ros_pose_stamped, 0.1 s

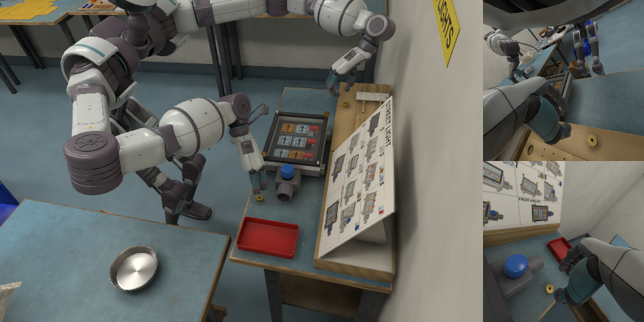R 644 -240 906, 0 2 -100, 58 -82 -1, 41, tips 21 27 154, 33 88 154, 9 88 155. L 812 247 959, 1 -2 -100, 74 68 0, 28, tips 22 -37 151, 33 -87 154, 9 -84 153. Base. Camera 989 -912 1769, -35 61 -71, 91 39 -12
right_pose: {position: {x: 0.6437, y: -0.2399, z: 0.9055}, orientation: {x: -0.953, y: -0.304, z: -0.004, w: 0.009}}
right_gripper: {position: 0.0406}
right_thumb: {thumb_x: 0.0214, thumb_y: 0.0270, thumb_z: 0.1537}
right_index: {index_x: 0.0334, index_y: 0.0878, index_z: 0.1544}
right_middle: {middle_x: 0.0088, middle_y: 0.0882, middle_z: 0.1548}
left_pose: {position: {x: 0.8118, y: 0.2467, z: 0.9590}, orientation: {x: 0.402, y: 0.916, z: -0.005, w: 0.009}}
left_gripper: {position: 0.0280}
left_thumb: {thumb_x: 0.0222, thumb_y: -0.0367, thumb_z: 0.1515}
left_index: {index_x: 0.0331, index_y: -0.0866, index_z: 0.1540}
left_middle: {middle_x: 0.0087, middle_y: -0.0837, middle_z: 0.1531}
base: {forward: 0.0000, left: 0.0000, turn_left: 0.000}

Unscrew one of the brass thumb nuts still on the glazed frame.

right_pose: {position: {x: 0.6435, y: -0.2378, z: 0.9332}, orientation: {x: -0.998, y: -0.064, z: 0.001, w: 0.000}}
right_gripper: {position: 0.0407}
right_thumb: {thumb_x: 0.0212, thumb_y: 0.0265, thumb_z: 0.1537}
right_index: {index_x: 0.0334, index_y: 0.0883, index_z: 0.1552}
right_middle: {middle_x: 0.0092, middle_y: 0.0884, middle_z: 0.1549}
left_pose: {position: {x: 0.7932, y: 0.1916, z: 0.9591}, orientation: {x: 0.599, y: 0.801, z: 0.000, w: 0.001}}
left_gripper: {position: 0.0399}
left_thumb: {thumb_x: 0.0209, thumb_y: -0.0279, thumb_z: 0.1530}
left_index: {index_x: 0.0336, index_y: -0.0877, index_z: 0.1544}
left_middle: {middle_x: 0.0087, middle_y: -0.0878, middle_z: 0.1544}
base: {forward: -0.0002, left: 0.0000, turn_left: 0.000}
